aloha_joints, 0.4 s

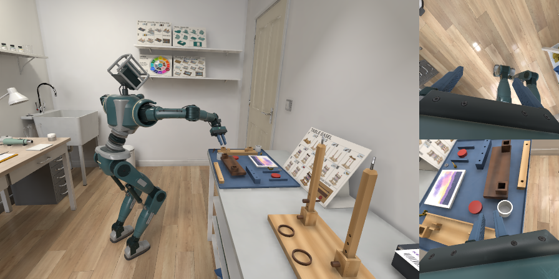R joints 104 68 -117 90 -119 105 128, 416 -566 100, -22 -66 -72, -95 32 0, 20. L joints 98 82 -88 128 97 -97 46, 330 332 135, 0 0 -100, 0 -100 0, 110. Torso joints 320. Base. Camera -666 -1404 514, 72 64 -28, 67 -74 3
[1.712, 1.438, -1.542, 2.241, 1.691, -1.692, 0.811, 1.00, 1.814, 1.188, -2.035, 1.569, -2.077, 1.826, 2.237, 0.18, 0.320, 0.000, 0.000, 0.000]

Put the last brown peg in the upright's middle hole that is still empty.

[1.712, 1.438, -1.542, 2.241, 1.691, -1.691, 0.811, 1.00, 1.703, 0.977, -1.962, 1.338, -1.868, 1.939, 2.497, 0.18, 0.320, 0.000, 0.000, 0.000]
